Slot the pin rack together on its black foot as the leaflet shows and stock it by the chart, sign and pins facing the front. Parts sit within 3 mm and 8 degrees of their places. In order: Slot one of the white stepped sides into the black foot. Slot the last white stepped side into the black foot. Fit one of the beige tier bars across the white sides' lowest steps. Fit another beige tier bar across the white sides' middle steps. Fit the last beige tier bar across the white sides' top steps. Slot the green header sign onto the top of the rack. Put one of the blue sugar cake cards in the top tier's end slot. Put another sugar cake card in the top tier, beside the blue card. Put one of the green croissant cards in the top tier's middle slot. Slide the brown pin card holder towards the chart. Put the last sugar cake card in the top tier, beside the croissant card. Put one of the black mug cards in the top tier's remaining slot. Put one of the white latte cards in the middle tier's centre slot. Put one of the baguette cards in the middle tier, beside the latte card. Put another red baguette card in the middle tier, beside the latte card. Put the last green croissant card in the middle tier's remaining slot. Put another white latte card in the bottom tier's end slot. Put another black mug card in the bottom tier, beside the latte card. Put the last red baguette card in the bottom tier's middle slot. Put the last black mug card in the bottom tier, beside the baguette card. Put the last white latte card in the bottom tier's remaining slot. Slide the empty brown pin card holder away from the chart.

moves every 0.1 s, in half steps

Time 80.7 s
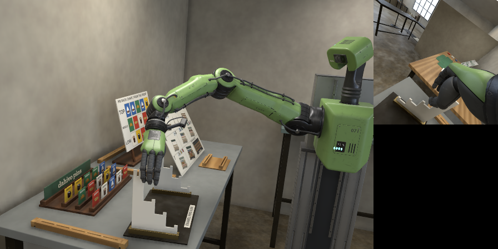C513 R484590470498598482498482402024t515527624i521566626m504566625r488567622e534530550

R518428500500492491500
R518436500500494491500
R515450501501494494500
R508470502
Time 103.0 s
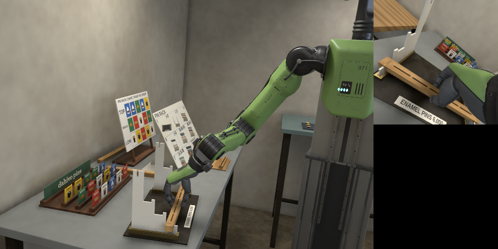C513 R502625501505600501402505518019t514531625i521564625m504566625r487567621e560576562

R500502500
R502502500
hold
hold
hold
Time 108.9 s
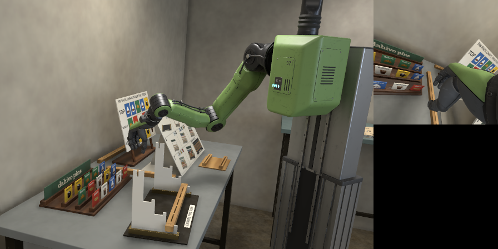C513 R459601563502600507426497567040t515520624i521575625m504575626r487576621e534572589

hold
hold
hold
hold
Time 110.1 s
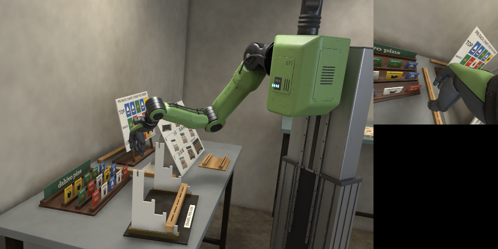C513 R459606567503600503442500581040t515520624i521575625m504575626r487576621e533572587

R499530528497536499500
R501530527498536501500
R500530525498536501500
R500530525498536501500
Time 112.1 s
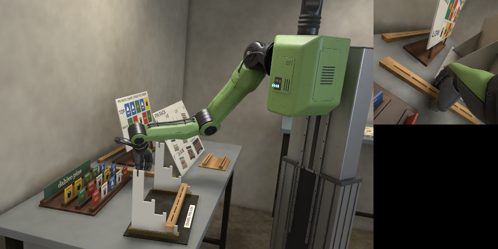C513 R460634584500600499519501598040t515520624i521575625m504575626r487576621e527574577

R501500497500500500500
hold
hold
hold
Rt500514500i500491500m500491500r500491500
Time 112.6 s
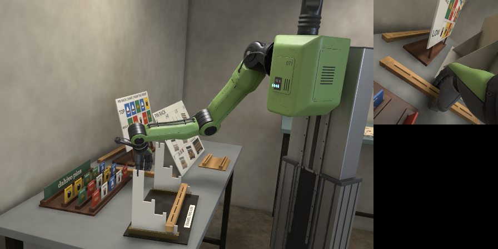C513 R460634584500600498519502598040t515520624i521575625m504575626r487576621e527574577

hold
Ri500490500
Rt500506500
Rt501507499i499493499m500497499
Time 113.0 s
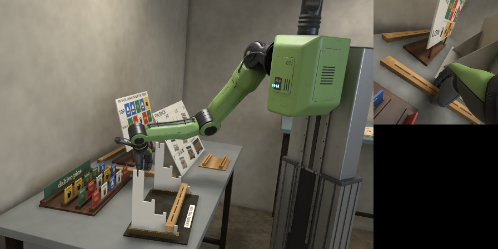C513 R460634584500600499519501598021t515531625i521567626m504567626r487567622e527574577

R500500500t501511498i499490498m500496499
Rt501513496i499488497m500495498
Rt502515495i500486496m501495498
R500500500i500485495m501495498
Rt502516495i500484495m501495498
hold
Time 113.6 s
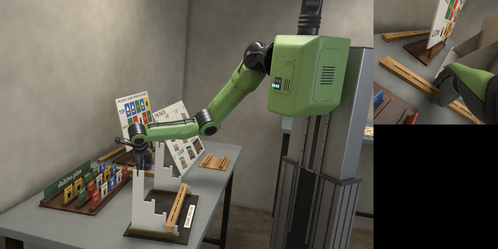C513 R460634584500600499519501598019t515531625i522564626m505566625r487567621e527574577

hold
R500488500
R500476500502500499500
R500468500502500499500
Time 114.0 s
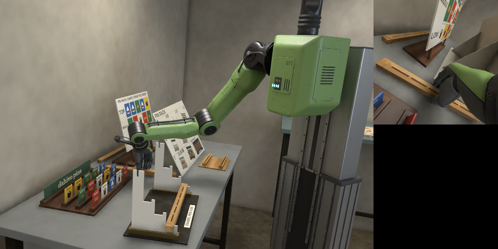C513 R460631584500600499519501598019t514530625i522563626m505566625r487567621e527573578

R499462498503498501500
R487440492501492504500
R473420484500486506500
R465426472496476508500
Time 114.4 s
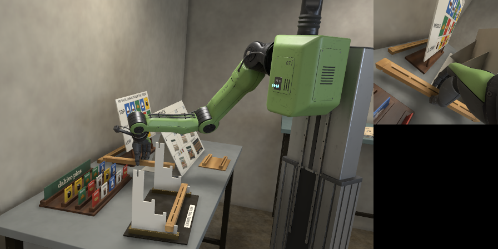C513 R457619582497600501513499599019t514530625i522563626m505566625r487567621e525571581

R463442462494468506500
R467450459493466505500
R469450458494464502500
R472450455496464501500
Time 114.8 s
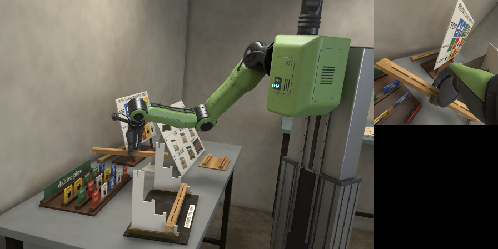C513 R449607574494600496488504599019t514530625i522563626m505566625r487567621e523570580

R475448453496464501500
R480448454498464501500
R482446453498464501500
R483448451499464503500
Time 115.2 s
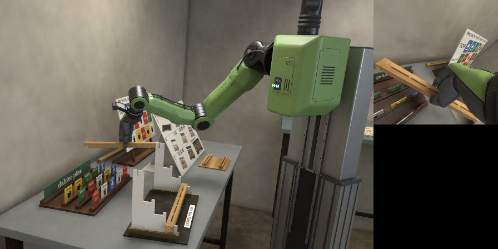C513 R445596564496600493462505592019t514530625i522563626m505566625r487567621e520569578

R483448451499464503500
R487446451501464502500
R492446452503466501500
R498452456502470499500
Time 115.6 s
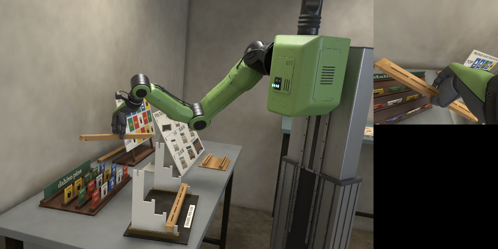C513 R442584554496600492438504579019t514530625i522563626m505565625r487567622e516568574

R500462464501476497500
R502478480501486497500
hold
hold
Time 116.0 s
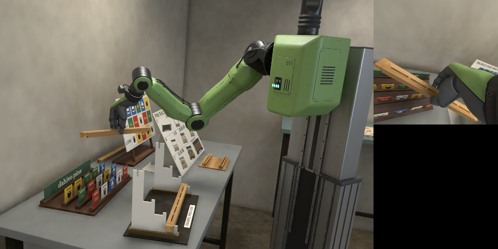C513 R442579549498600493430504571019t514530625i522563626m505565625r487567622e514567571

hold
B498500502
B491500507
B480500515
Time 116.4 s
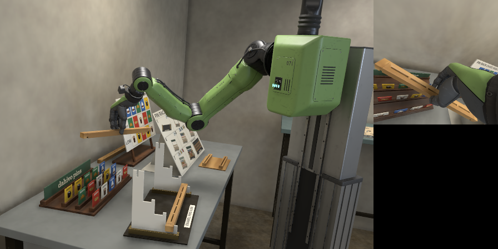C513 R443579548499600493429504571019t514530625i522563626m505565625r487567622e515567571

B470499524
R507494502 B461499532
R504496499 B453498537
B445498542
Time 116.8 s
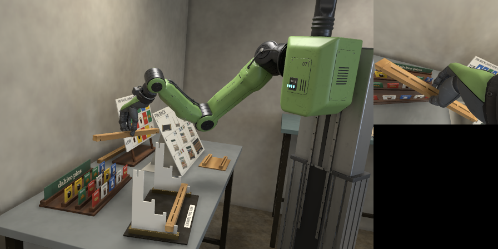C513 R455579543499600493423504564019t514530625i522563626m505565625r487567622e525567571

B440497546
R504498501 B436497549
B433497551
B432497551
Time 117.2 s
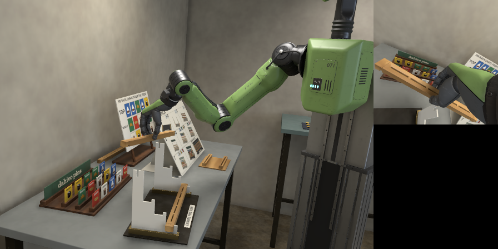C513 R477579535500600492415504552019t514530625i522563626m505565625r487567622e541567574

B433497551
B435497549
B438497547
B444497542
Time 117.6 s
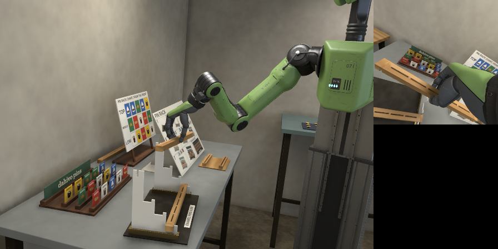C513 R500579531501600493408504539019t514530625i522563626m505565625r487567622e557567579

B451498536
B459498529
R496502498 B468499523
B478499515
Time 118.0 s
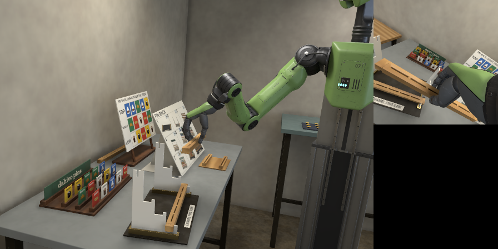C513 R515579531502600493404504529019t514530625i522563626m505565625r487567622e567567584

R496502499 B489499508
B500499508
B513500519
R499500494 B525500538
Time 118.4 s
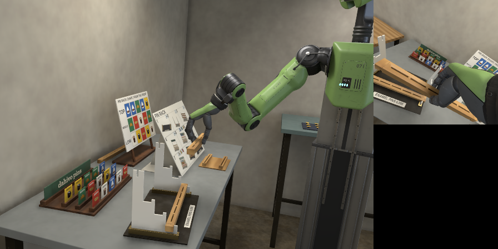C513 R517579528502600493404504526019t514530625i522563626m505565625r487567622e568567582

R500502490 B533501552
R500502490 B534501556
B529501548
B519500531
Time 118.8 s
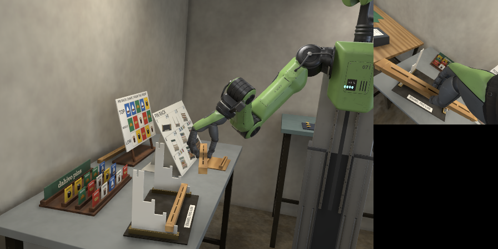C513 R520579491504600494401504512019t514530625i522563626m505565625r487567622e563567554

R503494510
R500496511
hold
hold
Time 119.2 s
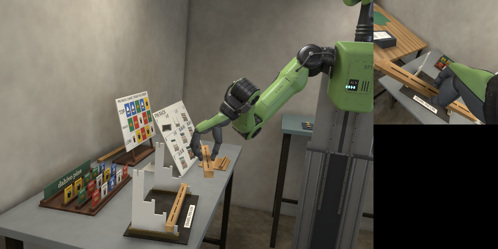C513 R521579488503600493401504510019t514530625i522563626m505565625r487567622e562567550

hold
R501500496
hold
hold
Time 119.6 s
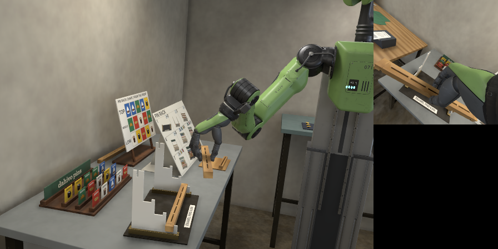C513 R521579488503600493401504510019t514530625i522563626m505565625r487567622e562567551

hold
hold
R482518502502502501500
R463538508504504501500
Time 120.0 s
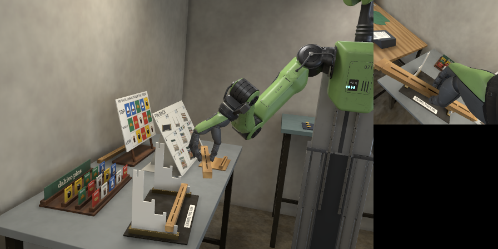C513 R519580488503600494401504510019t514530625i522563626m505565625r487567622e562567551

R448552515506506502500
R441560521506508502500
R440564524506508502500
R442562530505506504500
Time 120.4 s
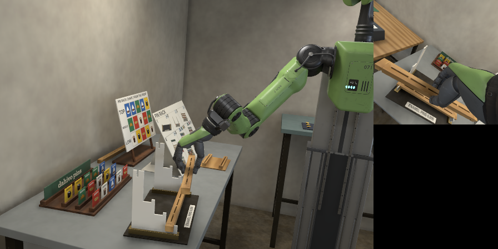C513 R507593492502600498401503516019t514530625i522563626m505565625r487567622e561567554

R444560537505506504500
R446560542505508504500
R456552539503506503500
R466538534503504503500
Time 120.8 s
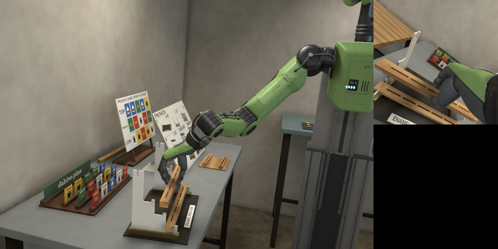C513 R496606500500600501402500520019t514530625i522563626m505565625r487567622e559566558

R482520521
hold
hold
R500498500
hold
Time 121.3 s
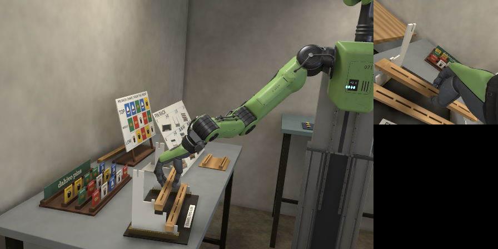C513 R493609503499600502402499521019t514530625i522563626m505565625r487567622e559566559

R500500500
R500508500
R500516500501500498500
hold
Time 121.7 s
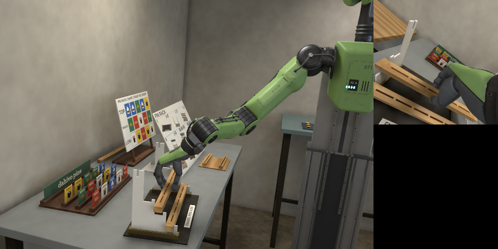C513 R493611503500600502402500521019t514530625i522563626m505565625r487567622e559566559

R501502498
hold
hold
R503502499
R501504498498500499500
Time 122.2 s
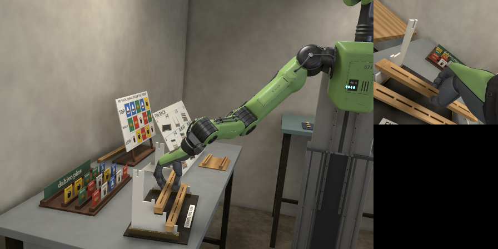C513 R493611503501600502402500521019t514530625i522563626m505565625r487567622e559566559

R500506500
R500508500
R502512501
R500512500
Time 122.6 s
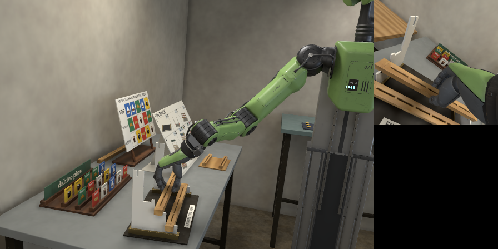C513 R493614502501600501402501521019t514530625i522563626m505565625r487567622e560567559

R500510500
R500508500500500500500
R500506500
R500504500500500500500
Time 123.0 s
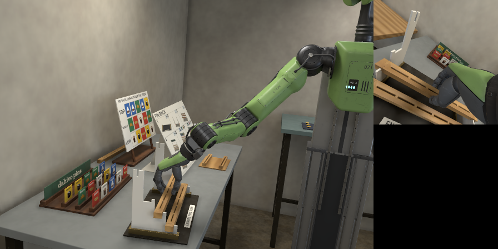C513 R493616503501600501402501521019t514530625i522563626m505565625r487567622e560567558

R500502500
R502502501
hold
hold
hold
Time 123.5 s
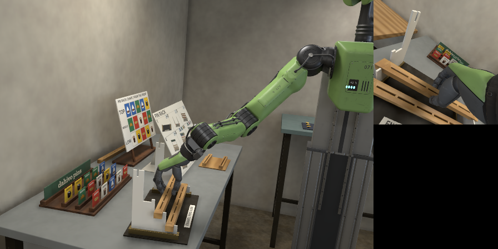C513 R493616503501600501402501521019t514530625i522563626m505565625r487567622e560567559

Rt501484499i500509500m500510499r500508500
Rt503479498i500508499m501508498r501511500
Rt504479498i499508499m501509498
Rt500492499i500509500m500506501r500502500
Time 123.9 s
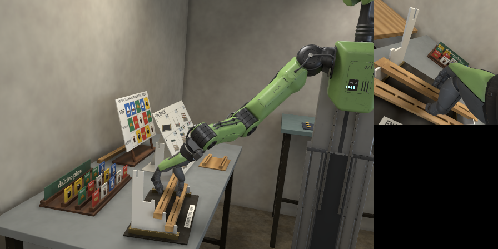C513 R493616503501600501402501521048t518510623i522571625m506575623r488578622e560567559

Rt498504501i499505501m499503502
Rt498509501m499500502r500498500
Rt499508501m499498501r500499500
hold
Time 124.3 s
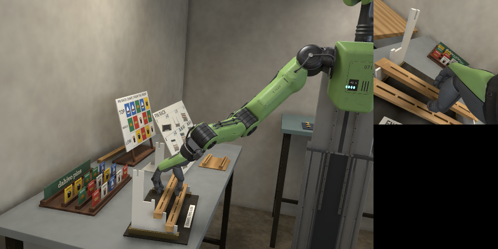C513 R493616503501600501402501521042t515518624i521576626m504576625r488576622e560567559

hold
hold
hold
R500488500
R501476498501500503500
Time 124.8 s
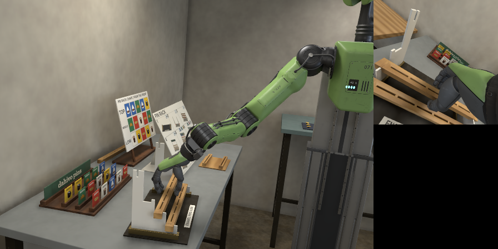C513 R493615503501600501402501521041t515519625i521575626m504575625r488576622e560567559

R501466498501500503500
R499460502503498503500
R486452510511490504500
R472448517518482504500
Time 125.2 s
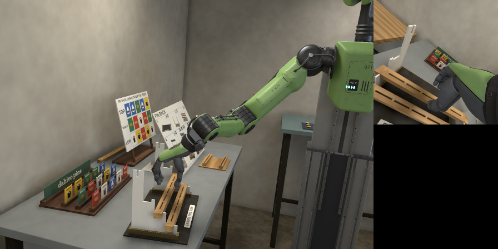C513 R492607504498600505402497518041t515519625i521575626m504575625r488576622e558565560

R464444521521478506500
R466442523521478506500
R466442523523478507500
R467442524523478507500
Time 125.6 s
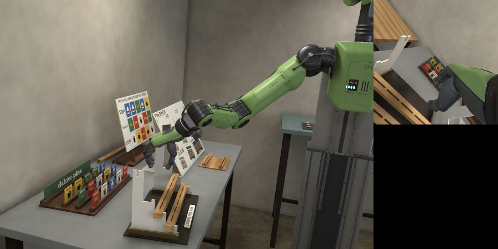C513 R484594509492598520400492500041t515519625i521575626m504575625r488576622e553559562

R469444525523478507500
R469444527524480505500
R468444529526480505500
R469444527525480507500
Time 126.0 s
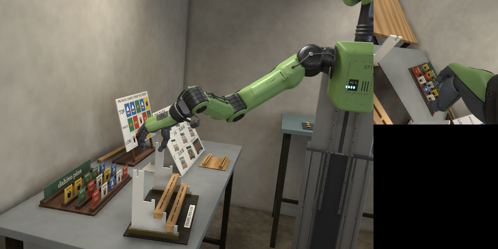C513 R477582515483592536402489483041t515519625i521575626m504575625r488576622e548554564

R471444527525480507500
R471444527525482507500
R472444528526482505500
R472446528526482505500
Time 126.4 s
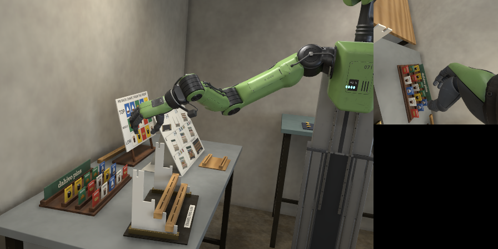C513 R470569522473583549406489466041t515519625i521575626m504575625r488576622e545548567

R476452525524486505500
R482462521518488504500
R491478512509494504500
R499494504504498501500
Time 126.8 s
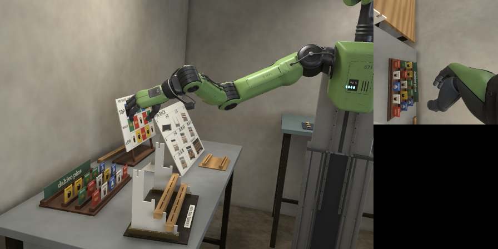C513 R465561526466575557410492457041t515519625i521575626m504575625r488576622e543544569

hold
hold
Rt505501500i500496500m499491502r499490501
Rm500485495r499484496
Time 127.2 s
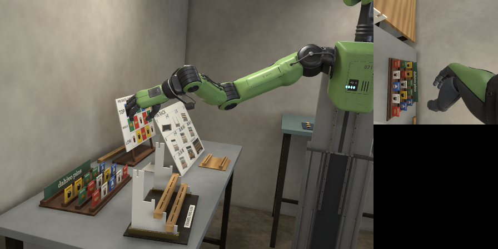C513 R465561526466574557410492457039t516519625i521574626m504573626r487573622e543544569

Rm501484494r500484495
Rm501485493r501485494
Rm500486492r502486493
Rm500487491r502487492
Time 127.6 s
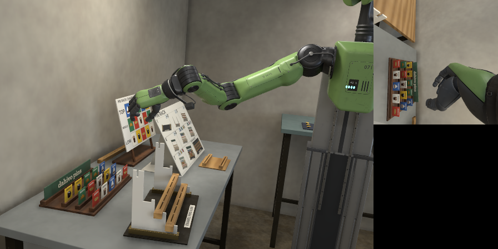C513 R465561526466574557410492457026t520520625i521572626m504551617r488551615e543544569

Rm501488490r502488491
Rm501489490r502488490
Rm501490489r502489490
Rm500491489r501490489
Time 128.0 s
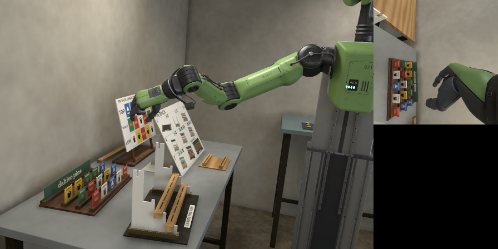C513 R465561526466574557410492457018t520520625i521572626m506536603r491535602e543544569

Rm500493490r501491489
Rm500496492r501493489
Rm500499494r501496491 B500500499
Rm500500495r500499494 B500500492
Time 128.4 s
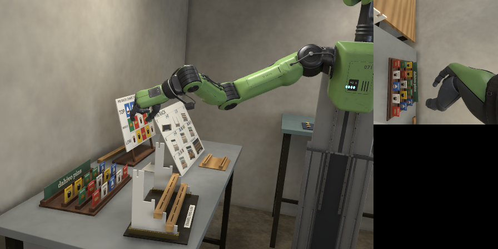C513 R465561527466574557410492457015t520520625i521572626m506530592r492526588e543544569

Rm500501495r500500495 B500500483
Rm500501495r500501495 B500500480
Rm500501495r500501495 B501500487
Rm500501495r500501495 B505500492
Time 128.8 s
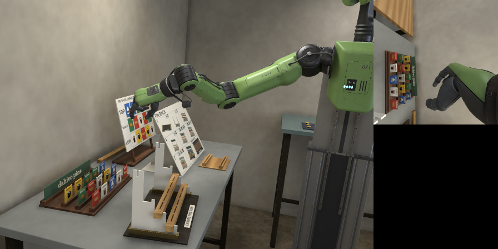C513 R463561536468575559408492461016t520520625i521572626m506531585r492526581e543544575

Rm500502496r500502496 B514500487
Rm500502496r500502496 B525500478
R496502499m500502496r499502496 B535499471
Rm500502496r499502496 B544499463
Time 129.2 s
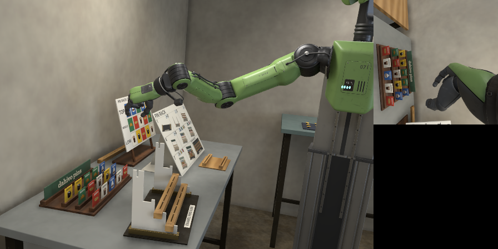C513 R457561543473574561405491469017t520520625i521572626m506533579r491529575e539544576

Rr500502496 B552499454
Rr500502496 B558498446
R498502500r500502496 B563497439
Rr500502497 B566497435
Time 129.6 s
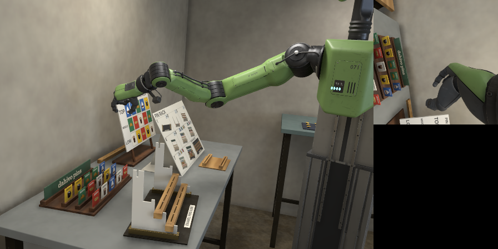C513 R444561557484574565401492485018t520520625i521572626m506534576r491532569e530544575

B567497434
R500500500 B566497433
B564497434
B561497437
